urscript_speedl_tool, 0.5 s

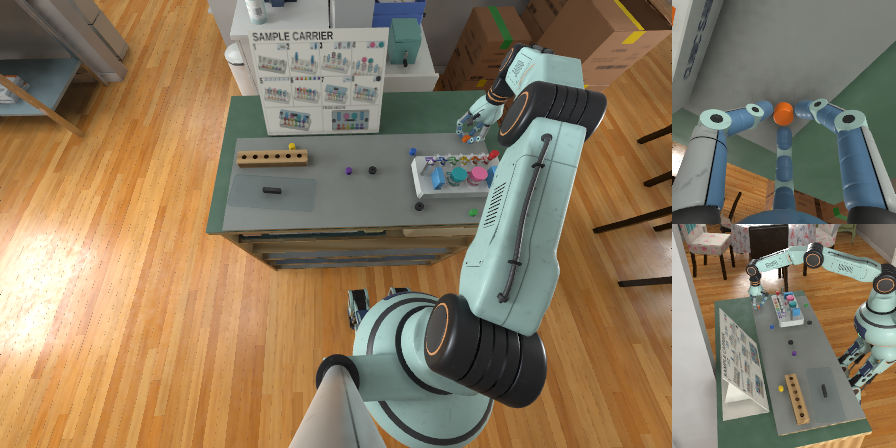R 479 640 592, 1 100 -1, -14 1 99, 28, tips 0 -22 147, 19 11 146, -18 11 147. Base. Camera 1493, 0 93 36, 100 0 0

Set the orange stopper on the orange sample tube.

speedl(in_tool([0.000, 0.000, 0.013, 0.00, 0.00, 0.00]), a=5)
rq_move(215)
set_thumb([0.000, 0.009, 0.000])
set_index([-0.007, -0.005, 0.000])
set_middle([0.007, -0.005, 0.000])
set_base([0.000, 0.000, 0.000])
